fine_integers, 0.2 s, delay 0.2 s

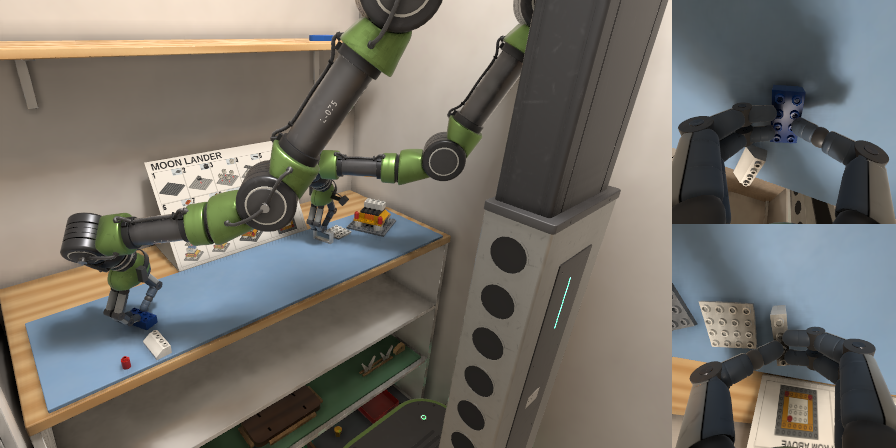R 501 21 50, 0 0 -100, -33 94 0, 0, tips 0 -9 129, 12 8 131, -12 7 131. L 440 574 29, 0 0 -100, 46 -89 0, 15, tips 0 16 129, 12 -16 130, -12 -16 130. Base. Camera -396 727 626, 69 -58 -44, -63 -77 3
50118,2136,4977,-5230,30966,11,0,0,-938,12930,1151,751,13055,-1151,733,13050,44034,57390,2877,-30527,-7368,-15,1477,0,1607,12877,1152,-1582,13028,-1151,-1579,12997,0,0,0

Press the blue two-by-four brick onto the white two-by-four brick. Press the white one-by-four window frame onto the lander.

47574,-2741,8701,-7366,30556,-11,0,0,-530,12642,1152,461,12924,-1152,444,12920,44532,51968,5613,-30476,-7637,22,0,0,1083,12629,1152,-1168,12872,-1151,-1179,12795,-2,9,-1
